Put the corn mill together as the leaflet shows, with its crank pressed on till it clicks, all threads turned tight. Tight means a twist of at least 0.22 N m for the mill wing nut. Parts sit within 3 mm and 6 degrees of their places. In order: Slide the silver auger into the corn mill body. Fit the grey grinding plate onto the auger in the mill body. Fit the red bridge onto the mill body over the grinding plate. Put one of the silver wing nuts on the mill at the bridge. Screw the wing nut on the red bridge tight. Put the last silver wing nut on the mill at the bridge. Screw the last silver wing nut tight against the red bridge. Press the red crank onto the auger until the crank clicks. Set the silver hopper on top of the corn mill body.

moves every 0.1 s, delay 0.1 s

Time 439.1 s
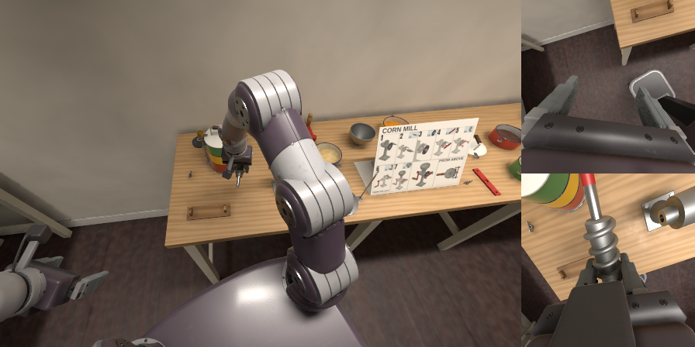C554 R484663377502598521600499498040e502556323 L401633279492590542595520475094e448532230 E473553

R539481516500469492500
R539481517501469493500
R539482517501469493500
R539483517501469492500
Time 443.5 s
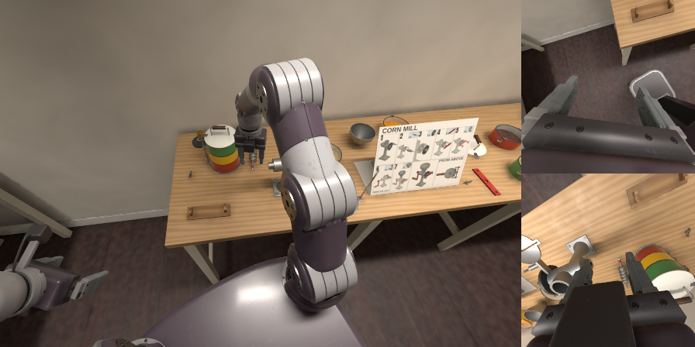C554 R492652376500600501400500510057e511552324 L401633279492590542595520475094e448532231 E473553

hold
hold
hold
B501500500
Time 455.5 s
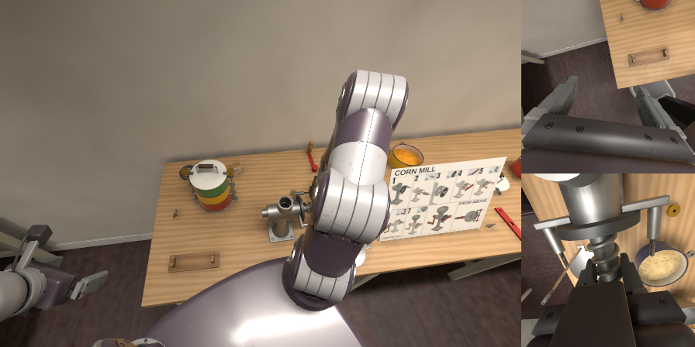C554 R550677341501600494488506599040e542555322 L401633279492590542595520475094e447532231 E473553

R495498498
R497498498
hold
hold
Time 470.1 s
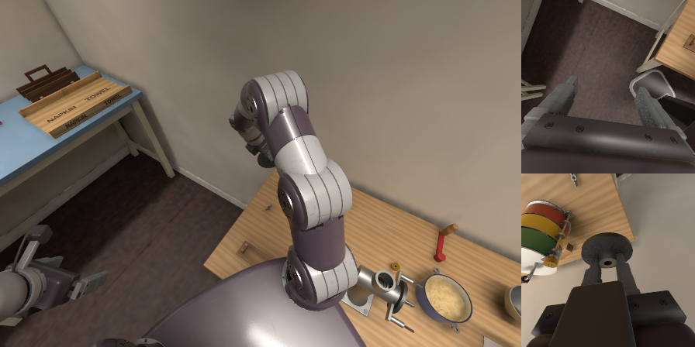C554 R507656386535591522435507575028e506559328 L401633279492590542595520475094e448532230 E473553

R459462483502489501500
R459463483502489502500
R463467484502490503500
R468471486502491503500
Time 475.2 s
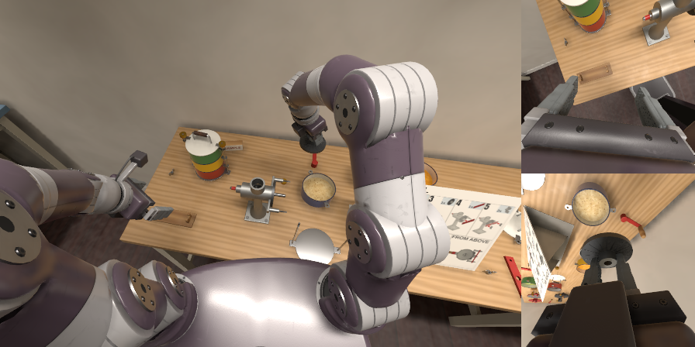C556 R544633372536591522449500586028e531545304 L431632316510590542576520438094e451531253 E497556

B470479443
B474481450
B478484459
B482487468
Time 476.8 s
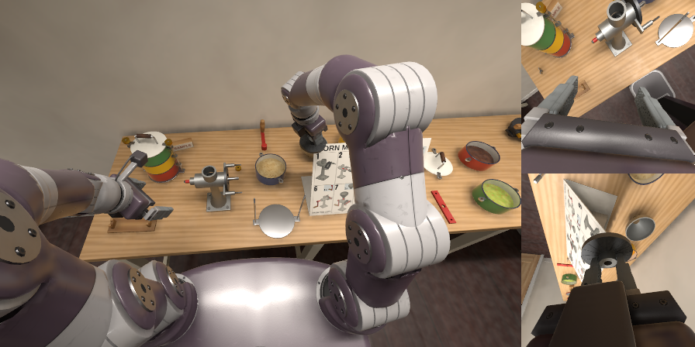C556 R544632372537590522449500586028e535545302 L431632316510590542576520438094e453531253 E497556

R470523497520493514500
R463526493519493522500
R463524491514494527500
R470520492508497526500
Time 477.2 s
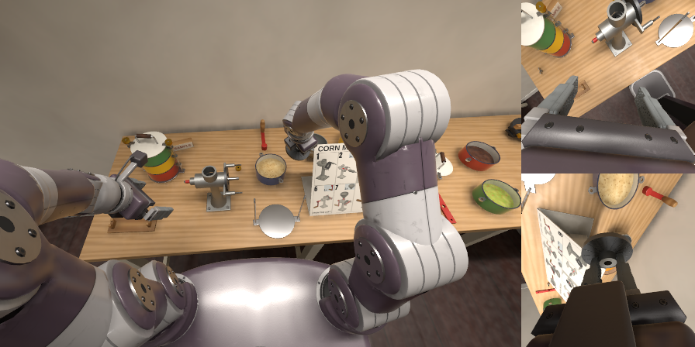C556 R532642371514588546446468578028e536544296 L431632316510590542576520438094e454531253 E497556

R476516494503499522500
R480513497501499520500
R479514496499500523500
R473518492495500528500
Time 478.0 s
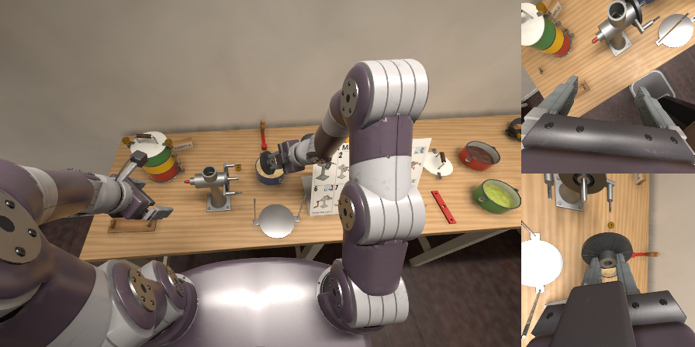C556 R510657367448576540483445582028e541550313 L431632316510590542576520438094e454531253 E497556

R476513490483496528500
R477512490482495527500
R479511490482493525500
R480510489483491523500
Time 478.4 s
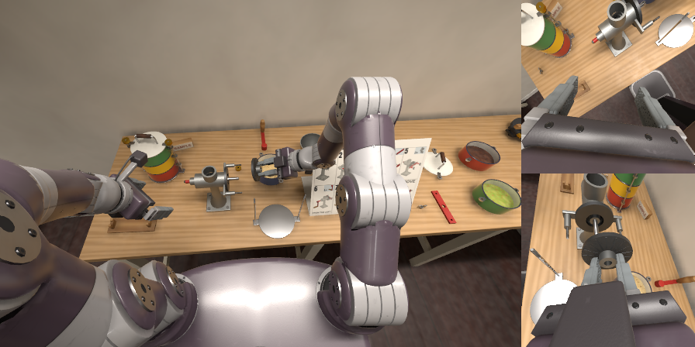C556 R499663363420557519495463593028e545564326 L431632316510590542576520438094e453531252 E497556

R487507491488493516500
hold
hold
hold
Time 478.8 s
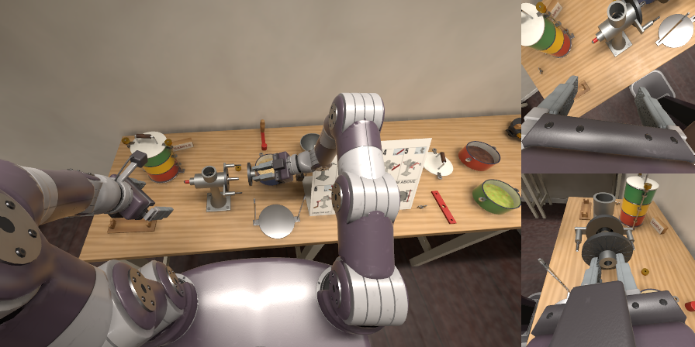C556 R495666361410543505493475597028e546577333 L431632316510590542576520438094e454531252 E497556

R491510498499501501500
R483520499499501502500
R480518500
R482510499500501501500
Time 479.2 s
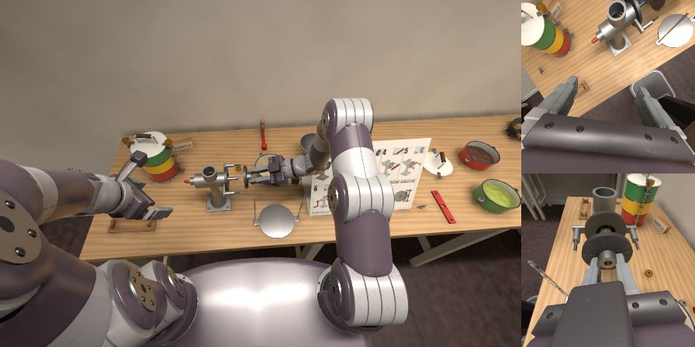C556 R490672361409541505494476597027e544582335 L431632316510590542576520438094e453531253 E497556

R485504497
R489500496
R492498497
R493500498
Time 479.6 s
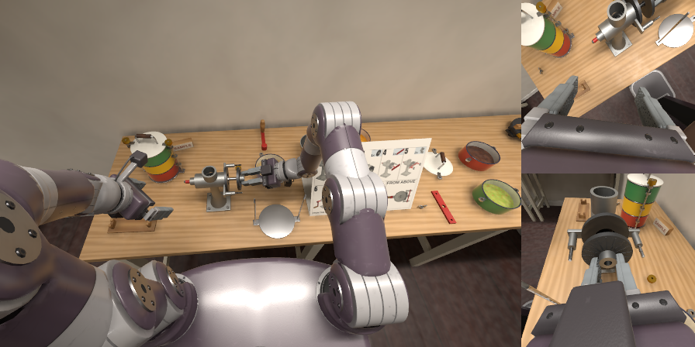C556 R484673361409541506496476597028e539585336 L431632316510590542576520438094e454531252 E497556

R494500498
R495499498
hold
hold
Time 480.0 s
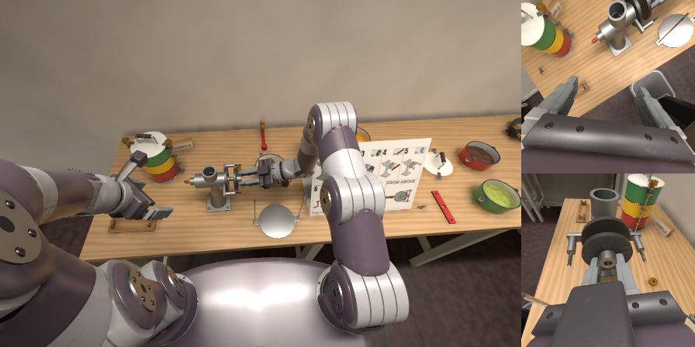C556 R482673361409541506496476597028e537585336 L431632316510590542576520438094e454531252 E497556

hold
R494499498
R487499497
R484498497
R484498497
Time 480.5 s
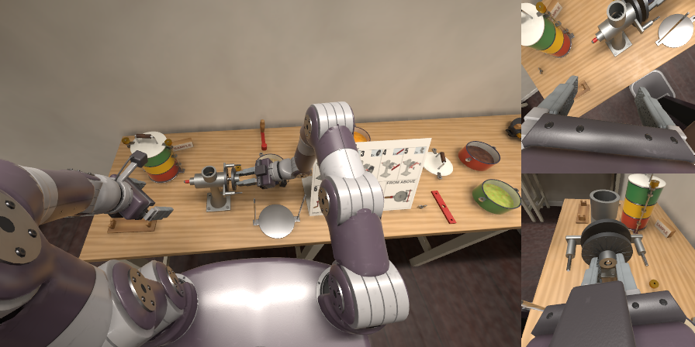C556 R479674360409541506496476597028e534585335 L431632316510590542576520438094e453531252 E497556

R489498498
R493497498
R493497498
R492497498
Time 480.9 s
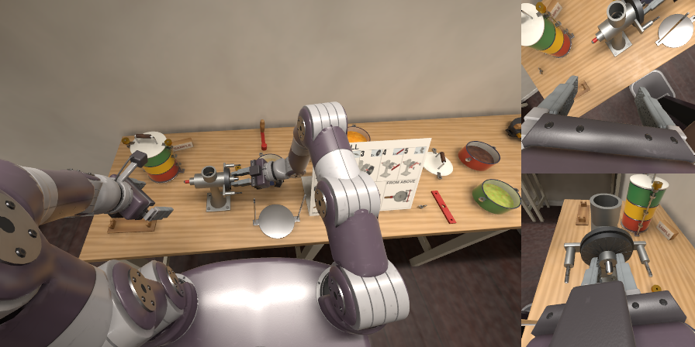C556 R475674360409542506495476597028e530584335 L431632316510590542576520438094e453531252 E497556

hold
hold
R495498498500500501518
R501497498
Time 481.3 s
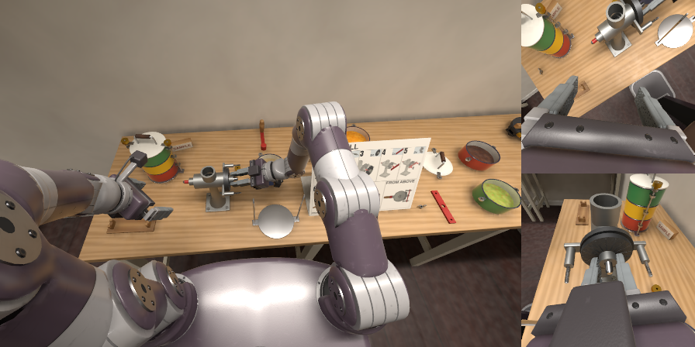C557 R474674360409542506495476597028e530584334 L431632316510590542576520438094e452531252 E497556

R517491497
R534483498499501500500
R538476499498506500500
R532470501497512499500
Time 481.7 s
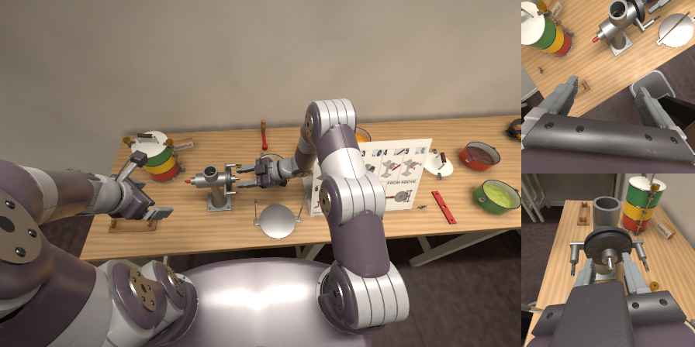C556 R482670360409542506496476597046e538581335 L431633316510590542576520438094e455531253 E497556

R521461502497521498500
R514455502497528496500
R515455500497531495500
R520462498497532496500
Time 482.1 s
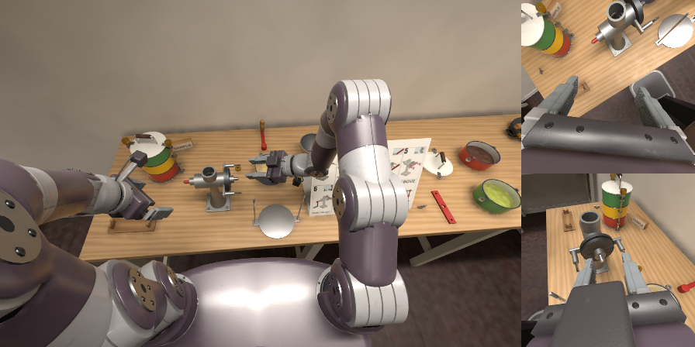C556 R491655361416545530523480595046e541563324 L431632316510590542576520438094e453531252 E497556

R526485496493531495500
R530513494487528495504
R528535494483527494500
R522548495482526493500e482515508 Le500500500
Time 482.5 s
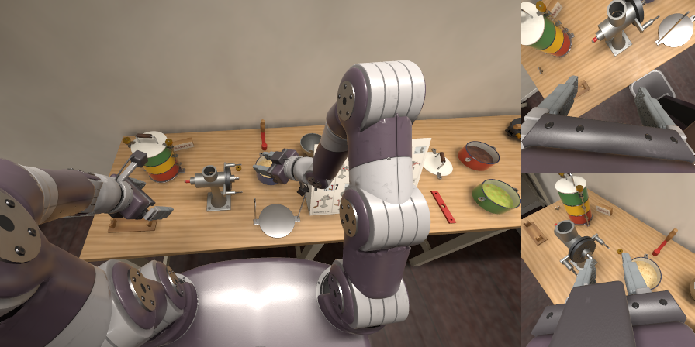C556 R502648360439555557561487578050e539549312 L431632317510590542576520438094e454531253 E497556

R517556494481526492500
R515557493481526492500
R514557493481527493500
R512556493483527494500
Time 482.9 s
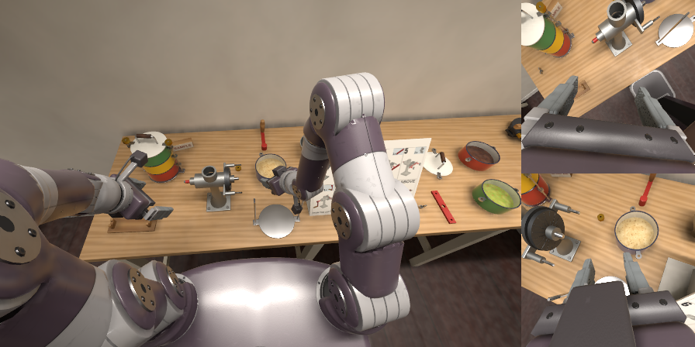C556 R510673357471577556588499548050e527562319 L431632316510590542576520438094e454531253 E497556

R511551494485526495500
R509544494487524497500
R507534495491519498500
R505523496494513499500
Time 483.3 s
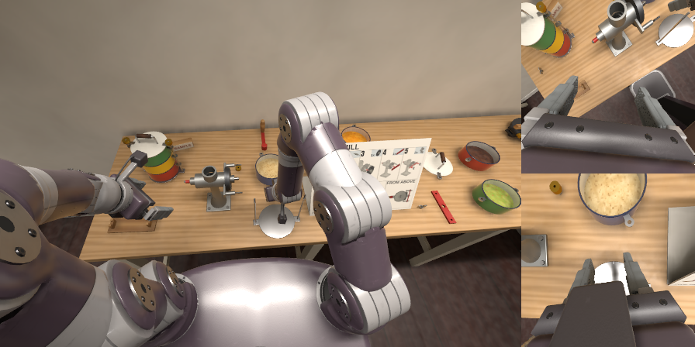C556 R514694355493589545599501514050e519575325 L431633316510590542576520438094e454531252 E497556

R503512496496507500500
hold
hold
hold
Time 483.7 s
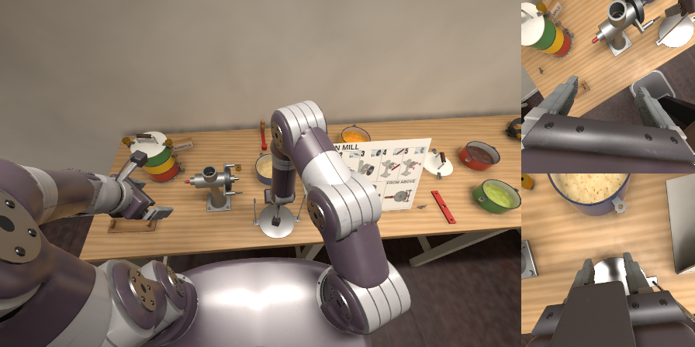C556 R515699355497591541600501505050e518577326 L431633316510590542576520438094e454531253 E497556

R501510505501500499500
R501522510
R501526511
R502523509
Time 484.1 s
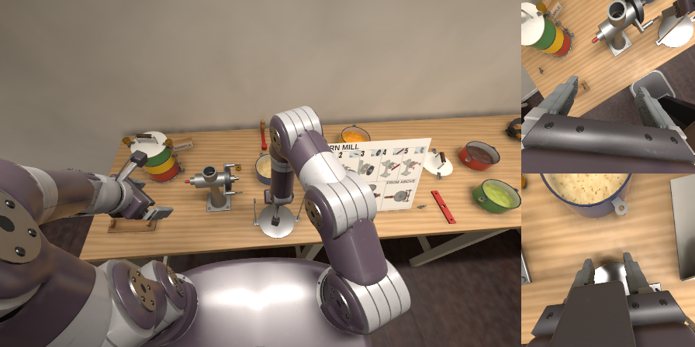C556 R515705358498591542600500504050e517582328 L431632316510590542576520438094e454531253 E497556

R501518504501500500500
R501512498
R501506493
R501501491
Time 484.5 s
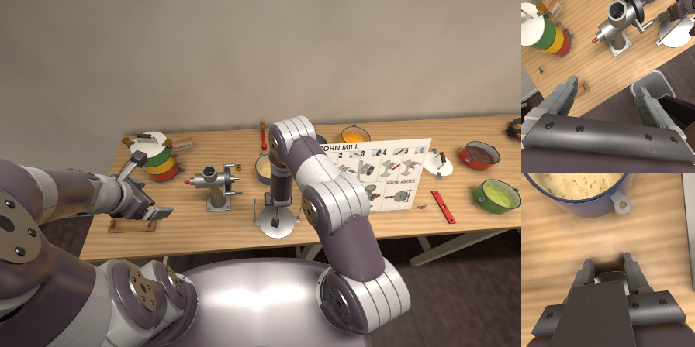C556 R515712358498591542600500504050e517591330 L431632316510590542576520438094e454531252 E497556

R500499491
R501500491
R502500492
hold
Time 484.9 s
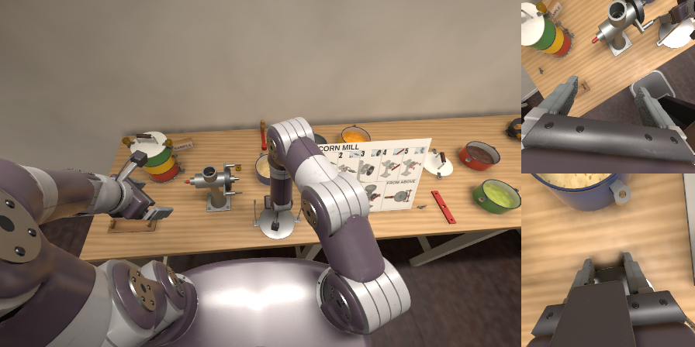C556 R515712356498590543600500504050e516591330 L431633316510590542576520438094e454531252 E497556

hold
hold
hold
R502501493
R502502488
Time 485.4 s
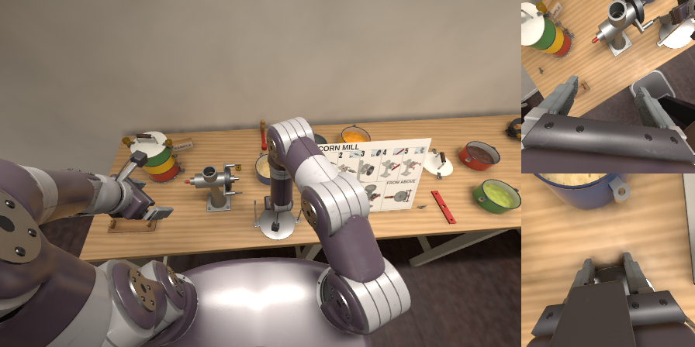C556 R515712356498590543600500504050e516591330 L431633316510590542576520438094e454531253 E497556

R502502484
R502502482
R503502482
R503501484
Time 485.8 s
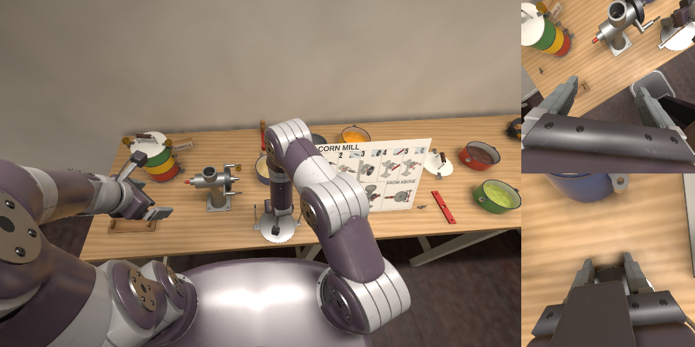C556 R515712352498590544600500504050e514591328 L431633316510590542576520438094e454531252 E497556

R502501488
hold
hold
hold
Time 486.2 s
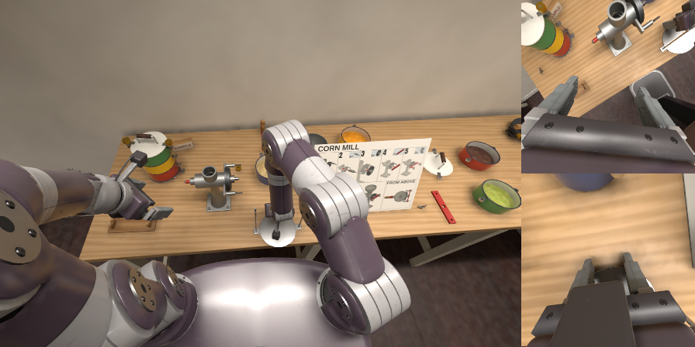C556 R515712348498590544600500504050e513592328 L431633316510590542576520438094e454531252 E497556

hold
R501494501
R501486506500500500500
R500473511
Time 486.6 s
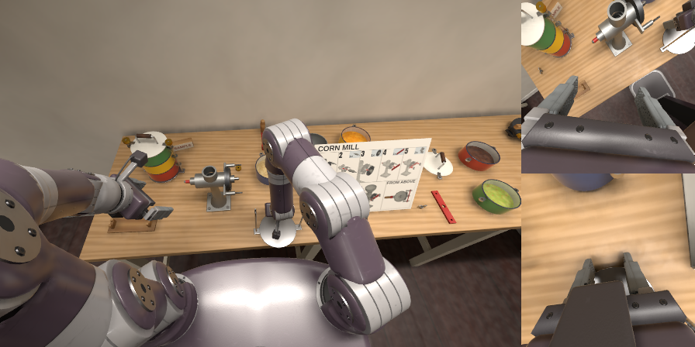C556 R516710350498590543600500505050e514589328 L431633316510590542576520438094e454531253 E497556

R500463511501500500500
R503458510500500499500
R509458507499500499500
R523462501497500498500
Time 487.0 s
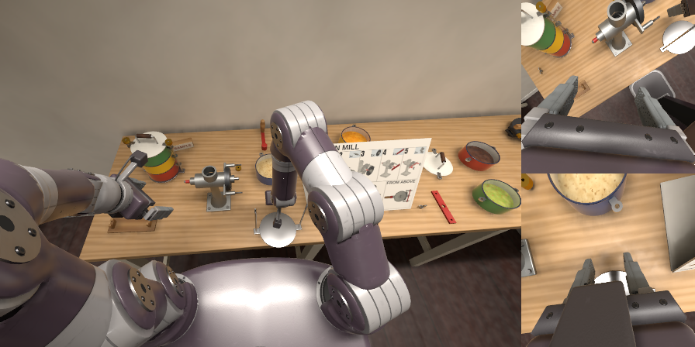C556 R516695354499590544600499505050e517577325 L431633316510590542576520438094e454531253 E497556

R538466496496500496500
R547469493495501496500
R550471492495502497500
R551473492496503497500
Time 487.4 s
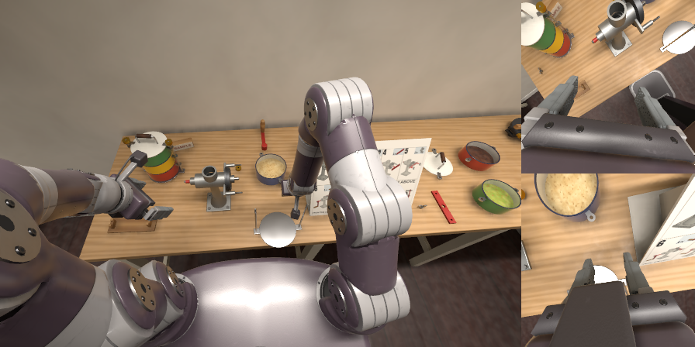C556 R532681352502592538600496504050e530561320 L431632316510590542576520438094e454531253 E497556

R551477491496504497500
R553482490496505498500
R555487491496505499500
R557493491495505499500
